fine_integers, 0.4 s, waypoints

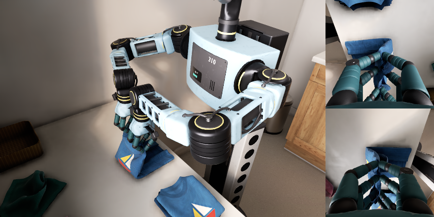R 386 -98 146, -1 3 -100, -98 -22 0, 0, tips 18 -10 129, 19 5 128, -19 7 128, -19 -8 129. L 372 6 137, 1 -3 -100, 99 12 0, 0, tips 19 11 129, 19 -5 127, -19 -8 129, -19 8 129. Base. Camera 629 626 759, -40 -73 -56, -89 46 3
38618,-9758,14609,-24364,19477,407,0,1850,-1020,12866,1857,471,12769,-1857,701,12824,-1857,-818,12882,37238,573,13683,20711,23252,-306,0,1878,1066,12907,1857,-483,12726,-1857,-810,12861,-1857,796,12860,0,0,0

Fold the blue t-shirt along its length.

37279,-9951,16161,-24584,19190,426,58,1843,683,11955,1857,-1937,11204,-1857,-1875,11175,-1857,1781,11245,35997,353,14917,20923,23068,-322,0,1852,-680,12003,1857,1898,11211,-1857,1854,11178,-1857,-1878,11193,0,9,-5
